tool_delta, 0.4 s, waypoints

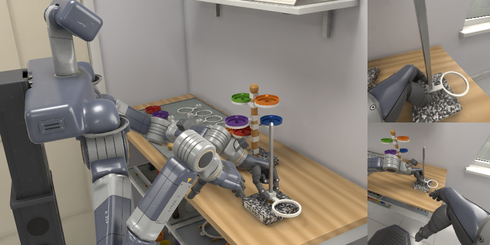R 35 559 926, -28 87 41, 90 8 43, 96, tips 15 -12 123, 21 106 124, 4 106 125, -13 107 122, -28 104 102. L 220 711 1143, 24 86 -45, -89 1 -45, 10, tips 16 -29 124, 15 -62 125, 7 -45 63, -10 -43 55, -22 -42 51. Base. Camera 1631, -3 37 93, 100 7 0

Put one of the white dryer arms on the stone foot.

R500500500t500500500 L500500496500500500503t500503500i500498500m500500500r500501500l501501500 B500500500
